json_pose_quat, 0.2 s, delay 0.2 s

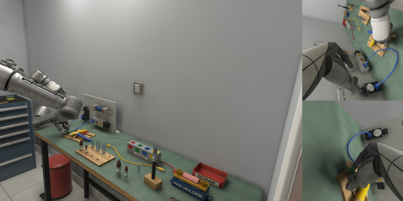R 527 -67 24, 35 -40 -85, 80 60 5, 1, tips 18 38 122, 19 63 123, 7 47 74, -11 43 66. L 582 80 244, 64 3 -77, -4 100 0, 13, tips 16 -29 122, 18 -71 123, 7 -47 80, -10 -44 71. Base. Camera -74 -1258 567, 78 58 -22, 61 -79 6
{"right": {"position": [0.527, -0.067, 0.024], "rotation": [0.255, 0.438, 0.856, -0.101], "gripper": 0.001, "thumb": [0.018, 0.038, 0.122], "index": [0.019, 0.063, 0.123], "middle": [0.007, 0.047, 0.074], "ring": [-0.011, 0.043, 0.066]}, "left": {"position": [0.582, 0.080, 0.244], "rotation": [0.341, -0.019, 0.940, 0.006], "gripper": 0.013, "thumb": [0.016, -0.029, 0.122], "index": [0.018, -0.071, 0.123], "middle": [0.007, -0.047, 0.080], "ring": [-0.010, -0.044, 0.071]}, "base": [0.000, 0.000, 0.000]}

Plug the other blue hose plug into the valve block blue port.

{"right": {"position": [0.526, -0.066, 0.026], "gripper": 0.000, "thumb": [0.019, 0.052, 0.117], "index": [0.021, 0.050, 0.117], "middle": [0.007, 0.047, 0.069], "ring": [-0.011, 0.045, 0.061]}, "left": {"thumb": [0.016, -0.030, 0.122]}}
